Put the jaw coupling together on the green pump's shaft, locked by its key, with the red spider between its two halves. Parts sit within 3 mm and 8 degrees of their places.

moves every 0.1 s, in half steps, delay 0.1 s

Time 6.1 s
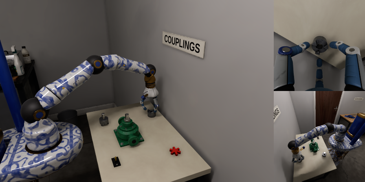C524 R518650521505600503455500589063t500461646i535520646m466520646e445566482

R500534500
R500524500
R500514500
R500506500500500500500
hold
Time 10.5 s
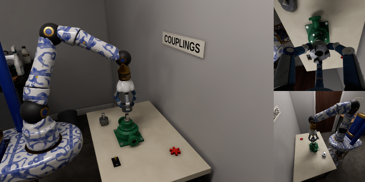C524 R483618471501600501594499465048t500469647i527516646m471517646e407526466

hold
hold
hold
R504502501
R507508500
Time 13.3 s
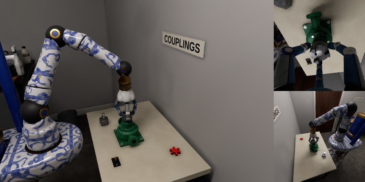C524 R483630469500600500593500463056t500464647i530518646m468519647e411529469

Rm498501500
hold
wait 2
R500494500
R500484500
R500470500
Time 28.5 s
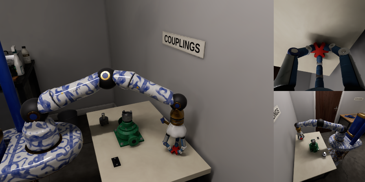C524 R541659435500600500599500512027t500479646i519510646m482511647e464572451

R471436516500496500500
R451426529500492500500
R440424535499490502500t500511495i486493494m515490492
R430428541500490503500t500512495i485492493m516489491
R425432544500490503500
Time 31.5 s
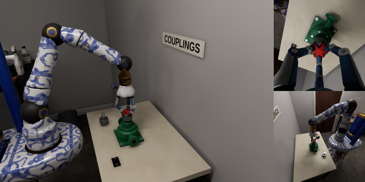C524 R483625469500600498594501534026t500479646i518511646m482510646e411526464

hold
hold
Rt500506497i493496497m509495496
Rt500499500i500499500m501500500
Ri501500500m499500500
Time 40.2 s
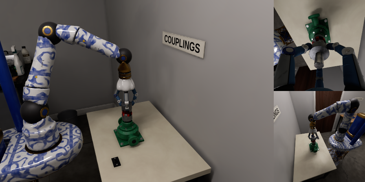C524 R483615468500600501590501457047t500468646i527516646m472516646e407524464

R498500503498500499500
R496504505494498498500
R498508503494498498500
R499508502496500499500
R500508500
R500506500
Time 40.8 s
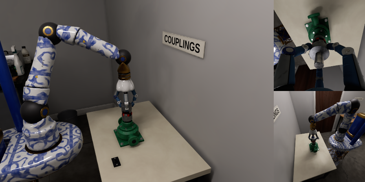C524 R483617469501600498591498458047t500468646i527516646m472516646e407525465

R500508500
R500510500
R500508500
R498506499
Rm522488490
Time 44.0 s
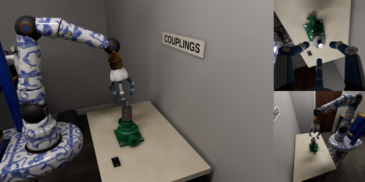C524 R479601468517598504589487457064t500460646i534520647m465520647e396517444

R477472491510498480500e502520338
R471468489511500478500e473522388
R459466485511500478500e454526404
R457468481509500477500e449530411
R463476483507500483500
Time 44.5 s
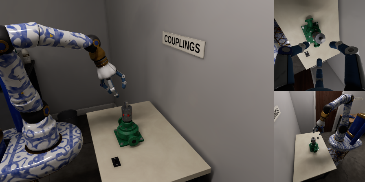C524 R471592465536592514586474456064t500460646i535520647m465520647e392521403

R474486491
R488494496500500500500
hold
hold
R500500500500500500500
hold
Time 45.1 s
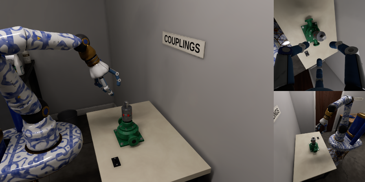C524 R467589463541590516584470455064t500460646i535520647m465520647e386525393

R500500500
hold
hold
hold
hold
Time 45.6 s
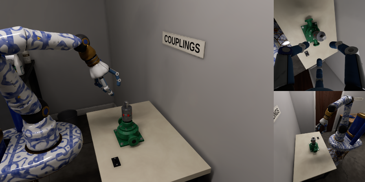C524 R467589463541590516584470455064t500460646i535520647m465520647e385525393

hold
hold
hold
hold
hold
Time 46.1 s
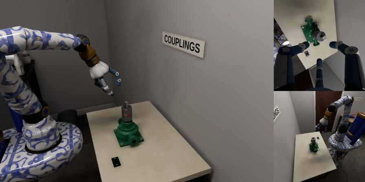C524 R467589463541590516584470455064t500460646i535520647m465520647e385525393

done
